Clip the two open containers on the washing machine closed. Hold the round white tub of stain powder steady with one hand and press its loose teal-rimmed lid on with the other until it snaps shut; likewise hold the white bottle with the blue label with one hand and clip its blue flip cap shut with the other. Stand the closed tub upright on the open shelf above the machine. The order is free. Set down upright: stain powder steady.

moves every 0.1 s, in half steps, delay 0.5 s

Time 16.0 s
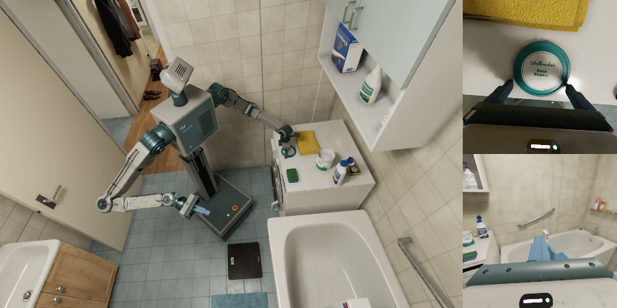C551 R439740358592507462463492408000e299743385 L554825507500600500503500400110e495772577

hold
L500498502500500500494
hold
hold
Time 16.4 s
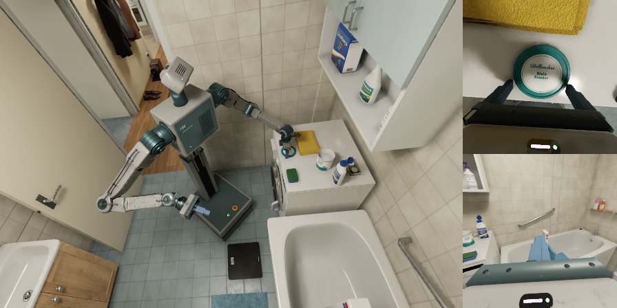C551 R440740358592507462463492408000e299743385 L555825507500600500503500400110e496772576

hold
L498476500
L498452500
L498430500
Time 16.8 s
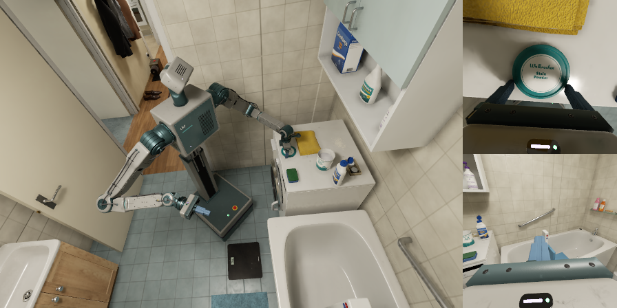C551 R439740358592507462463492408000e299743385 L555825507500600500503500400105e496773576

L498426502
L498444502
L498468502
hold
hold
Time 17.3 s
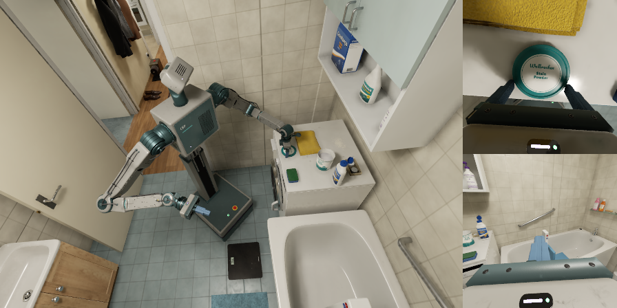C551 R440740358592507462463492408000e299743385 L555822507500600500503500400105e497771577

hold
hold
L520474496500502500500
L541452492
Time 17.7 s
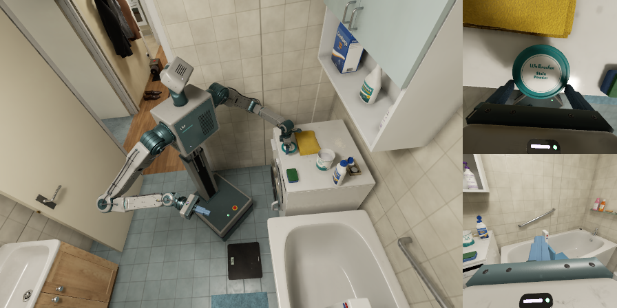C551 R440740358592507462463492408000e299743385 L555813507500600500503500400105e501767580

L570432484500504500500
L590426480
L604422477
L611420475500502498500
L615420473500504498500
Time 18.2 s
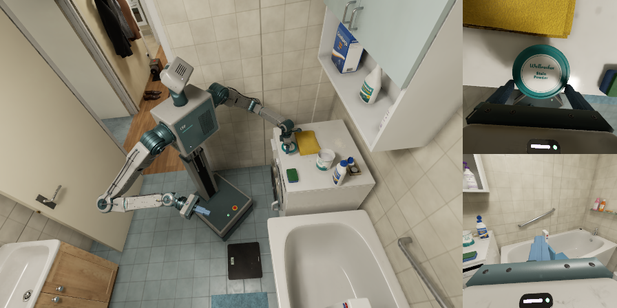C551 R439740358592507462462492408000e299743385 L555812507500600500502500400105e502766580

L614424469
L614430459500504498500
L611442445500504498500
L594462420500504498500
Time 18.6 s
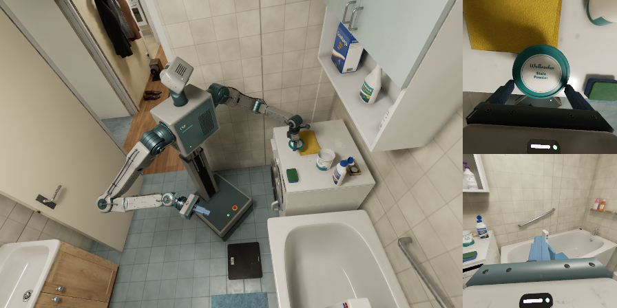C551 R440740358592507462462492408000e299743385 L569801504500600500501500400105e512764572

L574484399502506498500
L546506387502506498500
L526520389502506498500
L516526405500506498500
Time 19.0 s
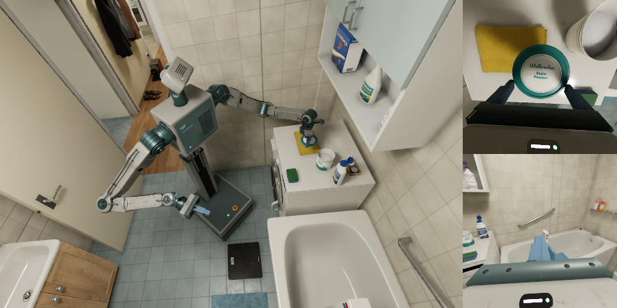C551 R440740358592507462462492408000e299743385 L588789499500600500499500400105e523762556

L512526426
L507520456500504500500
hold
hold
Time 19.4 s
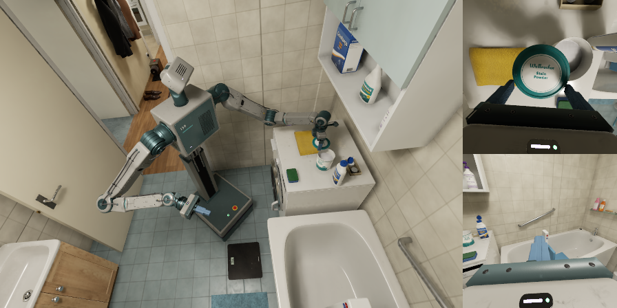C551 R440740358592507462462492408000e299743385 L602785485500600500496500400105e530760532

hold
L498496500
hold
hold
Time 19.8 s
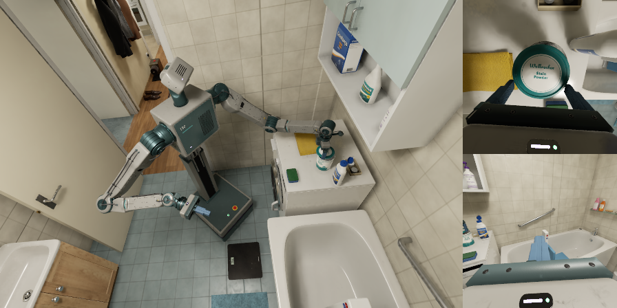C551 R440740357592507462462492408000e299743385 L604789471500600500494500400105e530760517

L504506501498498492500
L507516503499498484500
L507520503498498482500
L503518504499500486500
L502510502
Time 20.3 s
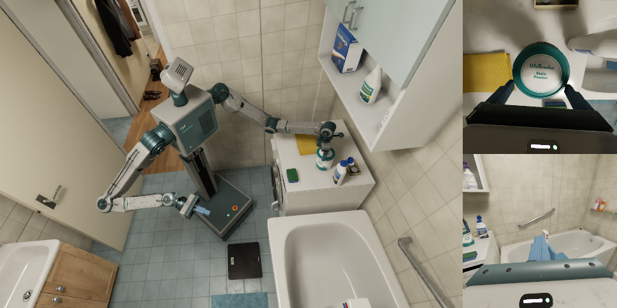C551 R440740358592507462462492408000e299743385 L604790470500600500493500400105e530760516

L504506501499500496500
L508502500
L508500500500500502500
L506498501499500506500
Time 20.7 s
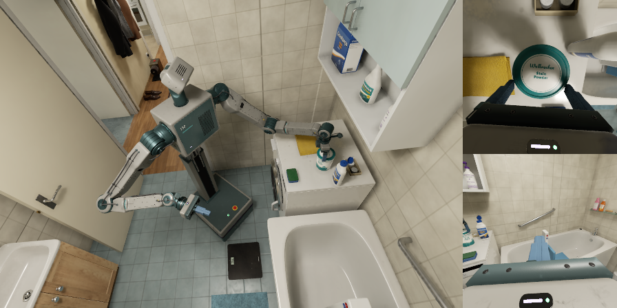C551 R440740358592507462463492408000e299743385 L606792470507600500494500400105e528762517

L502498502500500510500
L500500502500500512500
L500500502500500512500
L498502502
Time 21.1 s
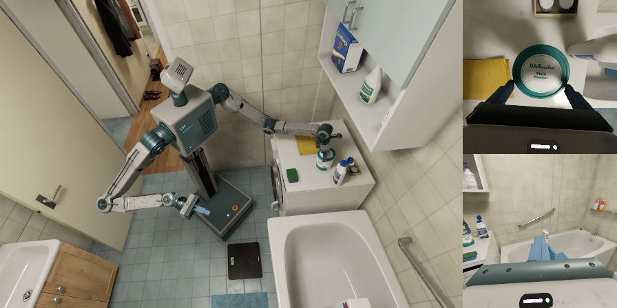C551 R440740358592507462463492408000e299743385 L607794470509600499494500400105e528763518

L498502502501500506500
hold
hold
hold
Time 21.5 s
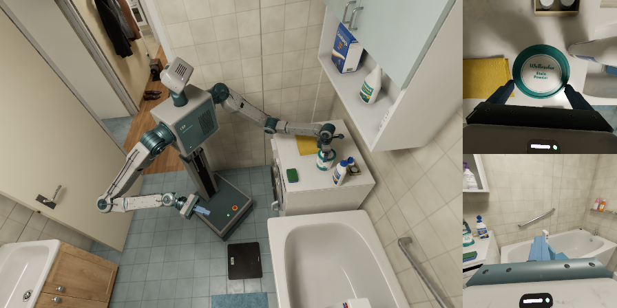C551 R440740358592507462462492408000e299743385 L607794470504600500494500400105e529761516

hold
L498500502500500500510
hold
hold
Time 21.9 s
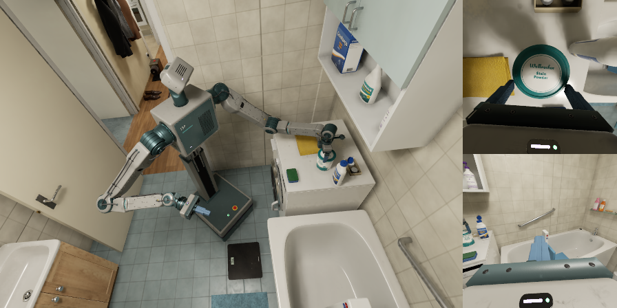C551 R440740358592507462462492408000e299743385 L607795470500600500494500400105e530759515

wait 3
L488492502
L468486502
L450482506498500498500
L436480507495502495500
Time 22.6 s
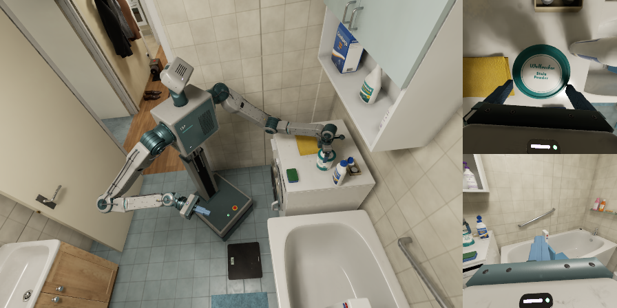C551 R440740358592507462463492408000e299743385 L607795470500600500494500400110e530759515

L437486511488506490500
L448494515480512484500
R497500505500496498500 L463504518475516477500
R498508511497488495500 L475510519472518473500
R501516516496480491500 L486512519470518471500
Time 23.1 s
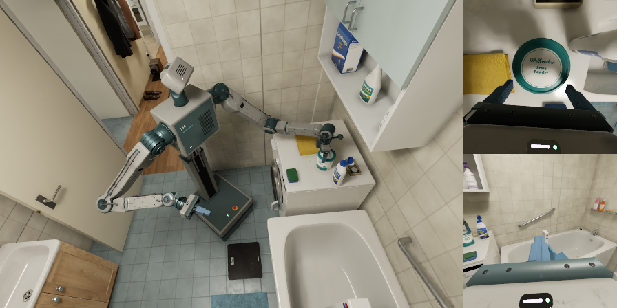C551 R440740357592507462463492408000e299743385 L603794470501600500494500400110e529762517

R502524522495472487500 L492512520469520469500
R503526526495466485500 L496512519470518471500
R506532529494464489500e503532526 L499512516472518473500e472494602
R509534533494464493500e513546526 L503512516474516475500
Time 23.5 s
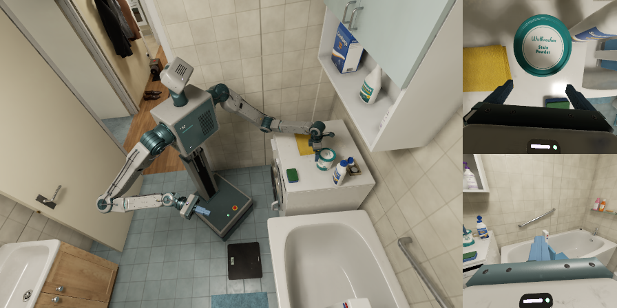C551 R440740358592507462463492407000e299743385 L595792472509599491488492401110e523769529

R518538539495462497500 L505514515474516475500
R531540545496460501500 L507512517474516473500
R547544552497456507500 L510512518472516471500
R561548559496456511500 L511512522471516469500
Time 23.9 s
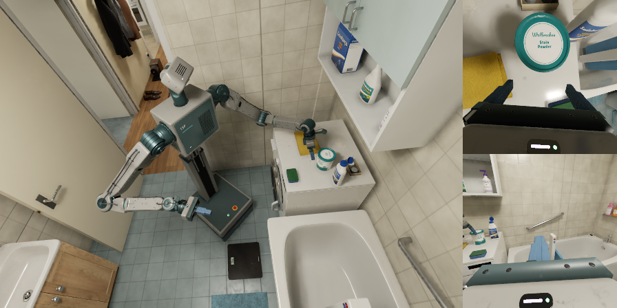C551 R440743360597500475475492404000e298744388 L593795475523594473475479405110e517771548

R576548564495456515500 L511510522469516468500
R587548568496456519500 L511508524471516465500
R598544570496456521500 L511506524471514465500
R602540571497458523500 L511504524470514463500
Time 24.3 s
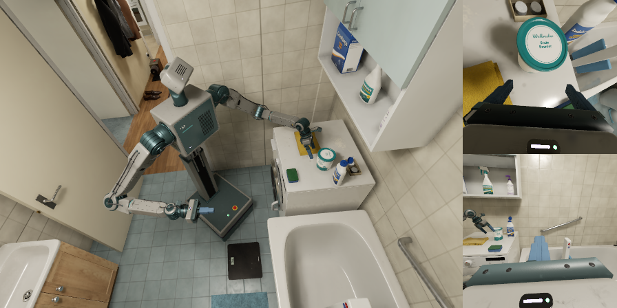C551 R443749366600495496496489401000e301754394 L594797477533584458463470412110e513769563

R606536572497458525500 L509500523472510463500
R607534576495458527500 L507498525472506461500
R607532576495460527500 L505494524474502460500
R605528577495460527500 L501492524476498460500
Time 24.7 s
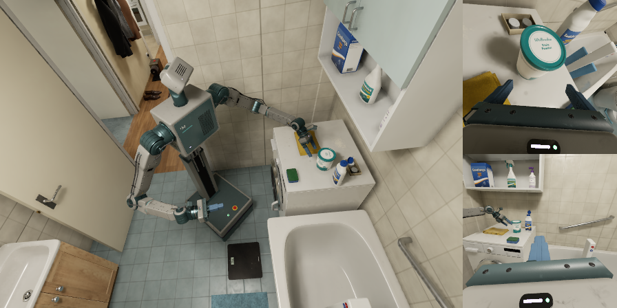C551 R455757376598502521521488403000e322777404 L596800480542569442449464421110e508765576

R591522567497466523500 L500490520482492463500
R572516555496472519500 L497488515487488468500
R556514544497478515500 L496486509490486471500
R548510537496480513500 L491488506494482473500
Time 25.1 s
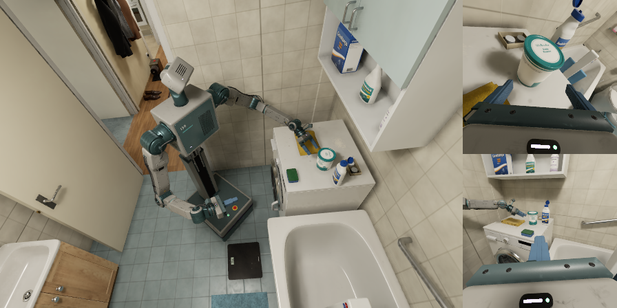C551 R472763388589515543544490411000e356792413 L598801484550549429437464431110e504762584

R546510538496480513500 L492490502498476472500
R537506531498484511500 L491490496501474473500
R524502520 L494494489504472481500
R508500509499496504500 L493496485508474488500
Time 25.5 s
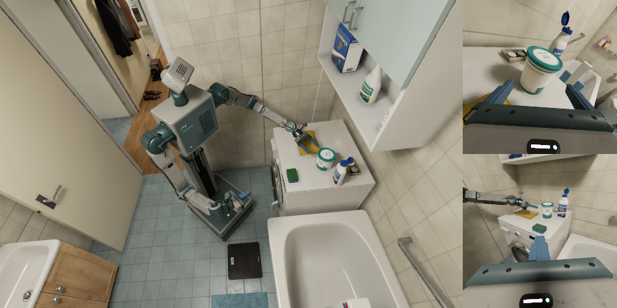C551 R488768399576527559562496421000e387793422 L598800487560529425432470433110e498764586

L492500479513474493500
L492506471520472498500
L494508462525472503500
R498498500 L498510460526474507500
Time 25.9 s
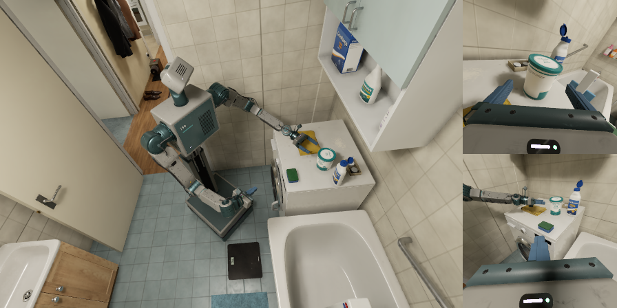C551 R496770405567533566570499429000e401791426 L598798488572517432436479426110e493768584

L500508459525478511500
L503506465522482510500
L503502473518488509500
L500498482511492506500
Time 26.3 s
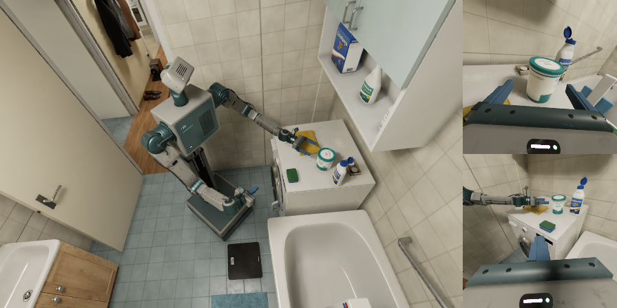C551 R498770406566535567571500430000e403790427 L597798485582516445447487416110e488776578

hold
hold
hold
hold
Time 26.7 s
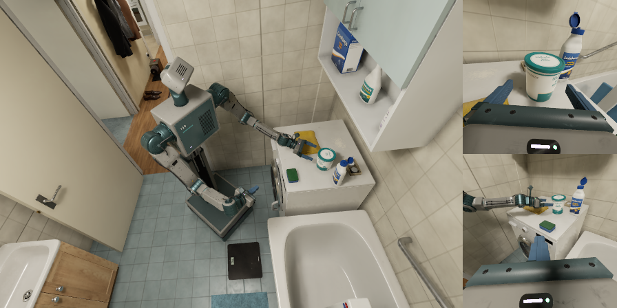C551 R498771406566535567571500430000e404790427 L598800479588527460459497409110e485783565

hold
hold
R497498496
L498494498
